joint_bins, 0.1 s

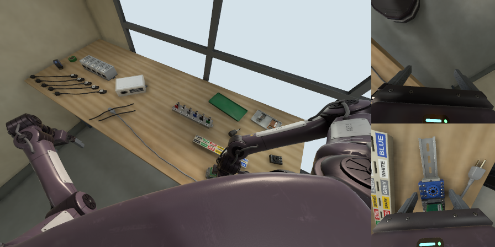R joints 56 59 -115 120 -46 -39 -104, 227 -216 807, -1 0 -100, -88 47 0, 80. L joints 20 11 27 79 2 -102 -30, 504 463 916, 0 0 -100, 0 100 0, 110. Torso joints 840. Base. Camera 122 -17 1537, 52 -13 -85, -24 -97 0

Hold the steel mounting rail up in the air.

127 127 128 126 130 128 127 185 128 128 128 128 128 128 128 255 128 128 128 128
